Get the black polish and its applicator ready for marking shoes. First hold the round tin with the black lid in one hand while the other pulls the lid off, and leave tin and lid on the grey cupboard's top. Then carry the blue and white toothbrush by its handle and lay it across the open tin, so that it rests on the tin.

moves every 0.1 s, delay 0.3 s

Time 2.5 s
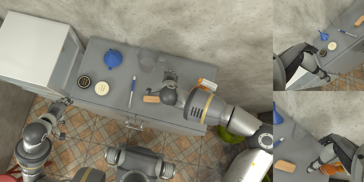C577 R536711312500600500525500597081t513490603i518589604m503590605r489590602l476588586e595640250 L428707276500600500475500403081t513510603i518411604m503411605r489410602l476412586e398717203

hold
Lt500501500i500498500
Lt500507497i500492496m500495498r500498499
Lt500514493i500488493m500490494r500492496l499496497
Lt499517489i500483489m500483488r500486492l499491493
R500500500 Lt500514489i500485489m500487491r500485490l498485486
Li500489491m500491493r500491493l499487488
Lt500503496i500493493m500495496r500494495
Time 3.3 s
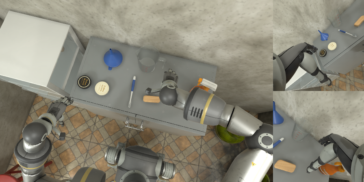C577 R536711312500600500525500597081t513490603i518589604m503590605r489590602l476588586e595640250 L428707276500600500475500403081t512523597i518401600m503400599r489402598l476409584e398717203

Lt500501498i500499497r500495496
Li500497495l499497496
Lm500499499r500498498
R499501500500500501500 L500501502t500498502i500508505m500502502r500504503l501503503
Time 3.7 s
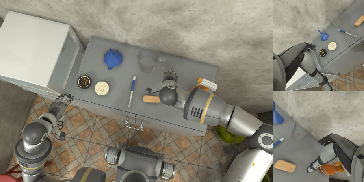C577 R536711312500600500525500597081t513490603i518589604m503590605r489590602l476588586e595640250 L428707276500600500475500403081t513531589i517392594m503390592r489391590l475397573e398717203

R493503499498502505500 L500505510t500495505i500512509m500506505r500508506l502506506
R488505498496503510500 L500510520500499499500t500492507i500511508m500509507r500510508l501505505
R484507497496504513500 L500514532500498498500t500490508i500504503m500510508r500511507l500505504
R482508496495505515500 L501518539500498497500t500492506i500504503m500505504r500506504l499504503
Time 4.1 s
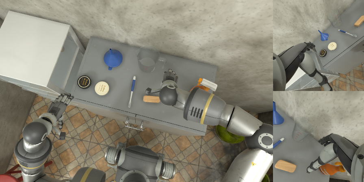C577 R535711311497600499526502597081t513490603i518589604m503590605r489590602l476588586e595641250 L428708278500600500475500403081t513529591i517398596m503392593r489393591l476401577e397717204

R481508497495505515500 L501520543499498497500t500494503m500505503r500505503
R481508497495505515500 L500521545500498498500t500498501i500504502m500503501
R481508496495505515500 L500521545500497498500t500492502i500508502m500507502
R482508496495505515500 L501521544500497497500t500501499i500500499m500502501
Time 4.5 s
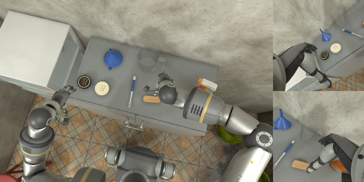C577 R526715310475597493531515594081t513490603i518589604m503590605r489590602l476588586e596647251 L428716294504600499478499402081t513518599i517404601m503401600r489403598l477409584e397715212

R482509496495505515500 L501524543500498497500t500499500i500498499l500497498
R481509496495505516500 L501528541500498498500t500493502i500502501m500501500e514506524
R481509496495505516500 L501533535501498498500t500501500i500498500m500499500
R481509495495505515500 L501536527501499498500t500498501i501500500m500501501
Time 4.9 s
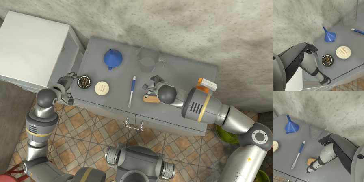C577 R517718308453588488533530590081t513490603i518589604m503590605r489590602l476588586e596654251 L428726314508600498482499402081t513516600i517407601m503405602r489405599l477409584e399715224

R480509495495505515500 L500535516t500505499i500497499m500499501
R480509496495505515500 L500530508
R481509495495505515500 L500524503
R481509495495505515500 L501517501m500500499
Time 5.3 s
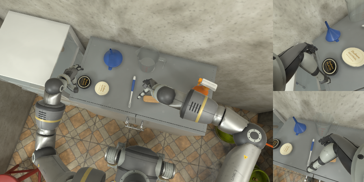C577 R508721306433573486531544584081t513490603i518589604m503590605r489590602l476588586e596663252 L428740326510599498483500401081t512514601i518407602m503405603r489405599l477407582e405718230

R483508496496505514500 L500508500
R486507497496504511500 L500502500500499500500
R492504499498502506500
hold
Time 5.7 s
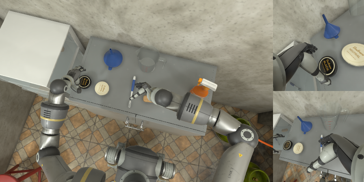C577 R499725304418555487526557578081t513490603i518589604m503590605r489590602l476588586e596672251 L428748327510599498483500401081t512517600i517405601m503405602r489405599l477407582e407721229

hold
R501500499 L500501500
L500508499
L500515498
L501520498
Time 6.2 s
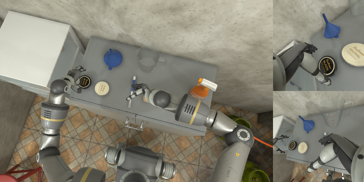C577 R497726304415551488524559577081t513490603i518589604m503590605r489590602l476588586e595675251 L428748327510599498484500401081t512517600i517405601m503405602r489405599l477407582e407721229

L501522498
L500520499
L500516500
L500513500
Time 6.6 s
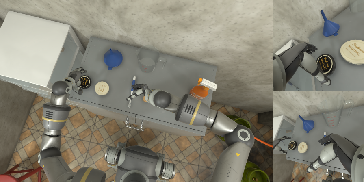C577 R497726303415551488524559577081t513490603i518589604m503590605r489590602l476588586e595675251 L429755326510599498484500401081t512517600i517405601m503405602r489405599l477407582e409723227

L500510500
hold
hold
hold
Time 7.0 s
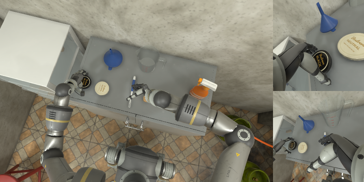C577 R497726303415551488524559577081t513490603i518589604m503590605r489590602l476588586e595675251 L429762326510599498484500401081t512517600i517405601m503405602r489405599l477407582e410724226

Lt500496502i501503502m500510503r500511503
Lt501488504
Lt502485504i501501501r500510502
Lt503483503i500499499m500503501
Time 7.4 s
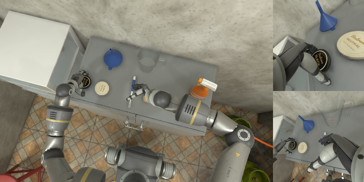C577 R497726303415551488524559577081t513490603i518589604m503590605r489590602l476588586e595675251 L429763326510599498484500401081t512516601i518406602m503407603r489407600l477407582e410724226

Lt502488502
Lt501489501m500502501
Lt501488501i500497498m500504501r500502500
Lt501487501i500494497m500506501
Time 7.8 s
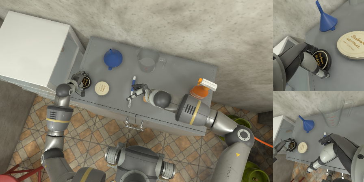C577 R497726303415551488524559577081t513490603i518589604m503590605r489590602l476588586e595675251 L429762326510599498484500401078t515501605i518408603m503413605r489417602l477407582e410724226

Lt501485501m500509501r501504500
Lt500483501i501494497m501511501r501505500
Lt499481500i500498499m501513500r501506500
hold
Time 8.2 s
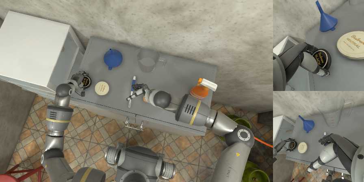C577 R497726303415551487524559577081t513490603i518589604m503590605r489590602l476588586e595675251 L429762326510599498484500401077t517498606i518405602m503412605r489416602l477407582e410724226

hold
hold
Li500501501m501505501r501502501
Lm501508501r501503502
Li500502501m501512501r501506503
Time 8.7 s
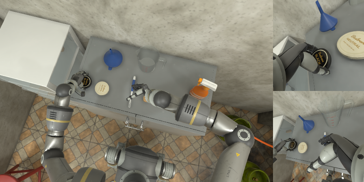C577 R497726303415551487524559577081t513490603i518589604m503590605r489590602l476588586e595675251 L429762326510599498484500401076t518497606i518405602m503412605r489416601l477407582e410724226

Li500503501m501514501r501509502
L500501500i500504502r502512501
Li500504502m501513501r502511501
hold
R499500502499501503500 L500496500
R499500504497503508500e503505498 L500487500
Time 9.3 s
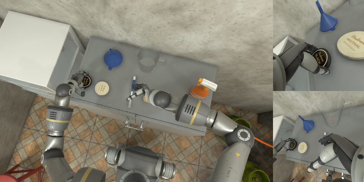C577 R497726303415551487524559577081t513490603i518589604m503590605r489590602l476588586e595675251 L429762326510599499484500401075t519496606i518406602m503411605r489416603l477407582e410724226

R499499505496504513500 L504475500499501498500
R499499506495505515500 L510466500499502495500
R499499507495505516500 L518464499498502492500
R499499507495505517500 L526466499496503489500
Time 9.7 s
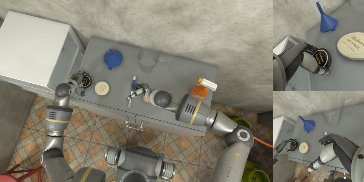C577 R496725305411543489521564574081t513490603i518589604m503590605r489590602l476588586e596677250 L429759326511599498484500401075t519497606i518407603m503411605r490417603l477407582e409723227

R499499507494506517500 L532467500496504486500
R498499506494506516500 L534468499496505485500
R497499506495506516500 L533468498496504485500
R498499506495506517500 L533468499496504485500
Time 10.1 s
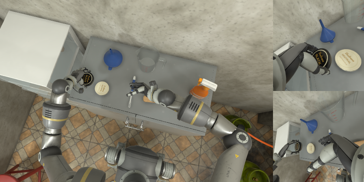C577 R495724308402519493509573567081t513490603i518589604m503590605r489590602l476588586e598685247 L439743325524597493480498402075t519497606i518407603m503412605r490417603l477407582e409721232

R498499506494505517500 L533469499495505485500e516502517
R498500506494505517500 L533469499495505485500
R496499506495506517500 L533469499496504485500
R496499506495506516500 L533470499496504485500
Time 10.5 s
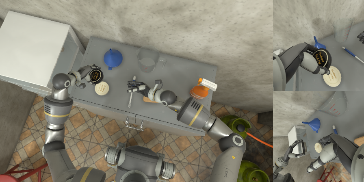C577 R494723311400493502496580560081t513490603i518589604m503590605r489590602l476588586e596696242 L454729325545588485473498404075t519497606i518407603m503412605r490417603l477407582e415722240

R497499506494505516500 L532471499496504486500
R497499506494505517500 L528474499496503488500
R497499506495506517500 L522479499497503490500
R496499506495506517500 L516485500498502493500
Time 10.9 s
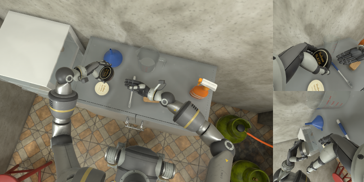C577 R493721314406469511480582554081t513490603i518589604m503590605r489590602l476588586e590710236 L470715324562575477466499406075t519497606i518407603m503412605r490417603l477407582e422722247

R496499506494506516500 L510491500499501496500
R496499505494506516500 L504497500500501498500
R496498505494506517500 L501499500
R495498506494506517500
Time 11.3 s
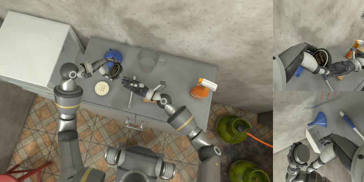C577 R492720317418448523463579550081t513490603i518589604m503590605r489590602l476588586e580722230 L479706324570565471463499407075t519497606i518407603m503412605r490417603l477407582e426722251

R494496507495505516500
R492493507495505514500
R488487507496504511500
R484482508498502506500
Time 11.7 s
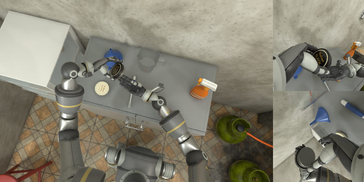C577 R491719320436432535449572546081t513490603i518589604m503590605r489590602l476588586e567730224 L479706324571564471462500408075t519497606i518407603m503412605r490417603l477407582e427722251

R484481507
R488484505
R492490503500500500500
hold
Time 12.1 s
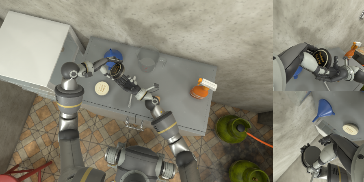C577 R485712324447425540441567546081t513490603i518589604m503590605r489590602l476588586e560729227 L479706324571564471462500408075t519497606i518407603m503412605r490417603l477407582e427722251

hold
hold
hold
Rt500503501i500497501m500497500r500497500l500498501
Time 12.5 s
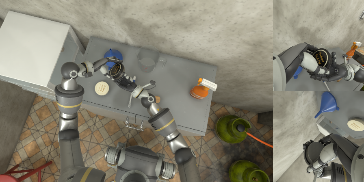C577 R483709325447426541441567546081t513490603i518589604m503590605r489590602l476588586e560728228 L479706324571564471462500408075t519497606i518407603m503412605r490417603l477407582e427722251

Rt500505501i500495501m500495500r500495500l500497502
Rm500495500r500495500
Rt500505500i500495500m500495500r500495500
Rt500505500i500495500m500495500r500495500l500497502
Rt500501500i500495500m500495500r500495500l500496502
Rt500512502i500495501m500497500r500496500l501495502
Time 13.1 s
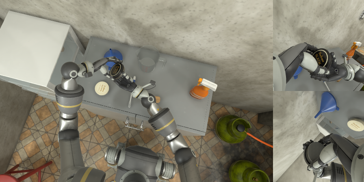C577 R483709325447426540441567546076t513495604i518583605m503584605r490584602l476585587e560728228 L479706324571564471462500408075t519497606i518407603m503412605r490417603l477407582e427722251

Rt500513502i500495501
Rt500515501i500493501m500496500r500497500l500496502
Ri499491501m500494500r500498500
Rt500515500i499490501m500493500r500497500
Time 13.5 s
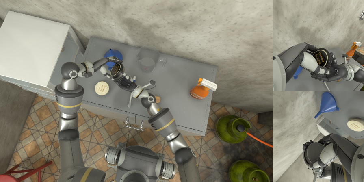C577 R483709325447426540441567546071t513498605i518581605m503582605r489579602l477579590e560728228 L479706324571564471462500408075t519497606i518407603m504412605r490417603l477407582e427722251

Rt500516500
Rt500517500i500490501m500493500
Rt500519500i500490500m500493500r500497500l500499500
Rt501520499i500489500m500493500r500497500
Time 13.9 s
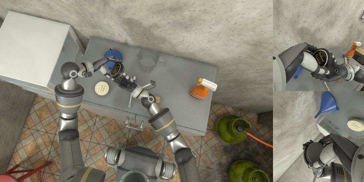C577 R483709325447426541441567546066t513500605i518578606m503581605r489577602l476577591e560728228 L479706324571564471462500407075t519497606i518407603m503412605r490417603l477407582e427722251

Rt501522499i499488500m500493500r500497500
Rt501523499i499488500m500492500r500497500l500499500
Rt501525498i499487500
hold
Rt501527498i499486500m501491500r501496500
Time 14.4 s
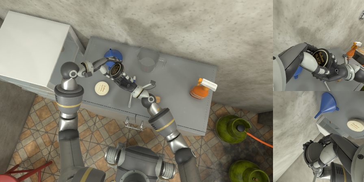C577 R483709325447426540441567546064t513501604i518577606m503579605r489576602l477575591e560728228 L479706324571565471462500407075t519497606i518407603m503412605r490417603l477407582e427722251

Rt501529497i499485500m501490500
hold
Rt501531497i499484500 L500499500
Rt501532496i499483499m500489500 L499498500
Rt502533496i499482500r500495500 L499498500
Rt502535496 L499498501
L498498501
Rt502534495i499481499m501489499 L498497501
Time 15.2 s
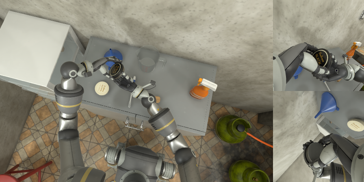C577 R483709325447426540441567546064t513502605i518577605m503579605r490575602l477575591e560728228 L479705324571565471462500408075t519497606i519407603m503412605r490417603l477407582e426721251

hold
L499498500
L498498500
hold
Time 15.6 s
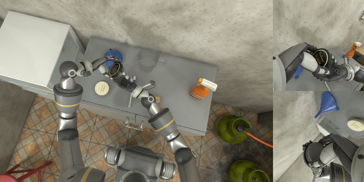C577 R483709325447426540441567546063t514502605i518578605m503579605r489575602l477575591e560728228 L478704324571564471462500408075t519497606i519407603m503412605r490417603l477407582e426721252

L499499500
hold
hold
Rt500534495r501495500
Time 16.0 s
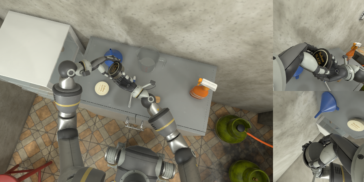C577 R483709325447426540441567546063t514502605i518578605m503579605r489575602l477575591e560728228 L478704324571564471462500408075t519497606i519407603m503412605r490417603l477407582e426720252

L499499501
L495494502
L490489504
L482492509501499503500
L476499514502498506500
L473512517503498509500
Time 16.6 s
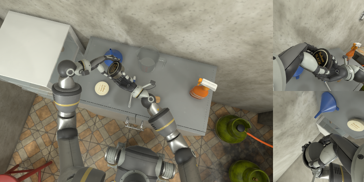C577 R483709325447426541441567546063t514502605i518578605m503579605r489575602l477575591e560728228 L476702325571564471462500408075t519497606i519407603m503412605r490417603l477407582e425719253

L471524519504497512500
L470530520504496514500
L471532520504496514500
Rt499534495 L473533520504496514500
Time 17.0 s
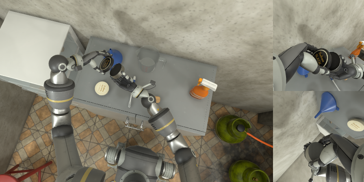C577 R483709325447426540441567546063t514502605i518578605m503579605r489575602l477575591e560728228 L465704331564573475464499407075t519497606i519407603m503412605r490417603l477407582e420714255

L476535519504497515500
L478537519505497515500
L481540519505496515500
L485542517505496515500
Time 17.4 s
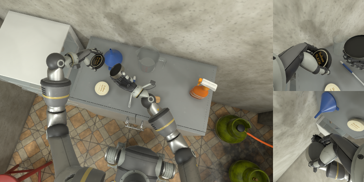C577 R483709325447426541441567546063t513502605i518578605m503579605r489575602l477575591e560728228 L452719340548586483470498405075t519497606i519407603m503412605r490417603l477407582e417712255

L487542517505496515500
L489541515504496514500
L491539513504497512500
L494535510503498509500
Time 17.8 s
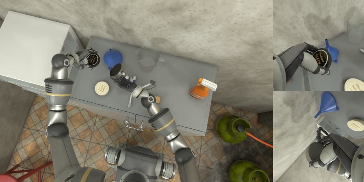C577 R483709325447426541441567546063t513502605i518578605m503579605r489575602l477575591e560728228 L443737349528596491476498403075t519497606i519407603m503412605r490417603l477407582e419713255

L496532507502498506500
L497527504502499503500
L499523501501500501500
L500517500
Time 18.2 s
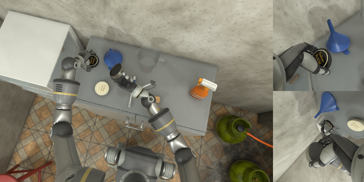C577 R483709325447426541441567546063t513502605i518578605m503579605r489575602l477575591e560728228 L439754354513599497480499402075t519497606i519407603m503412605r490417603l477407582e423715256

L500512500
L500507500
hold
hold
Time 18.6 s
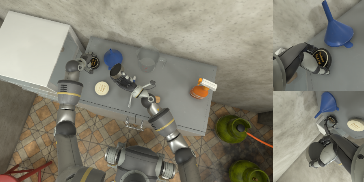C577 R483709325447426541441567546063t513502605i518578605m503579605r489575602l477575591e560728228 L439764355511599498480500402075t519497606i519407603m503412605r490417603l477407582e425716256

hold
Lt499491501i500499500m500506501r500500499
Lt499500500i500499500m501500500r500500501
Lt500501500m500499500r500499500
Lm500499500l500499499
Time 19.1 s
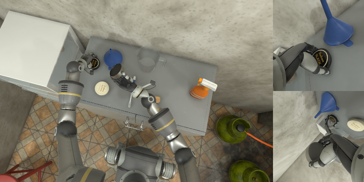C577 R483709325447426540441567546063t513502605i518578605m503579605r489575602l477575591e560728228 L438765355511599498480500402076t519498606i519407603m503412605r490417603l477407582e425717256

Rt501533495i498480499 Li500499499m500499500r500499500l500498498
Lt500500501i500498499m500498500
Lt500504500i500495497m500495498r500495499l500497497
Lt497513496m500492496r500492497
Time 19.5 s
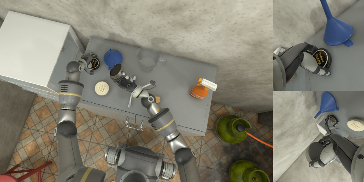C577 R483709325447426540441567546063t513502605i518578605m503579605r489575602l477575591e560728228 L439765355511599498480500402079t519500605i519406602m503410605r489415603l477407582e425717256

Lt495512496i499499499
Lt495509496i499502500m500499499r500495498l499497498
Lt497505498i499503501m500503501l499498499
Li500503502l499500500
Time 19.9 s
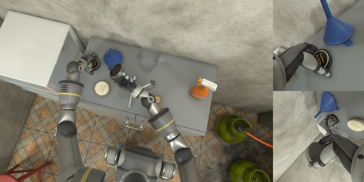C577 R483709325447426540441567546063t513502605i518577605m503579605r489575602l477575591e560728228 L438765355511599498480500402081t517509604i519402600m503404602r489409601l477407582e425717256

Lt499501499l500503502
hold
L500494500
L500483500
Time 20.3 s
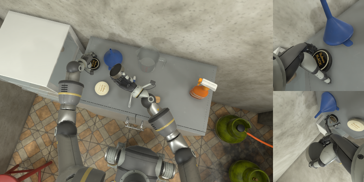C577 R483709325447426540441567546063t513502605i518577605m503579605r489575602l477575591e560728228 L438765355511599498480500402081t513515601i518405601m503405602r489406600l476406581e425717256

L502470497499500498500
L505459493498501494500
L508453489497503491500
L510452486496504488500
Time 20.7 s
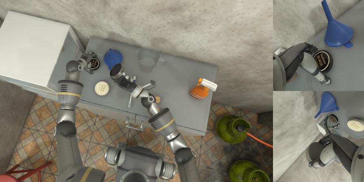C577 R483709325447426540441567546063t513502605i518577605m503579605r489575602l477575591e560728228 L439760355511599498480500402081t513515601i518406602m503406602r489406600l477408583e423716255

L512453484495504485500
L515454483495504484500
L518455482495503485500
L521457481495504485500
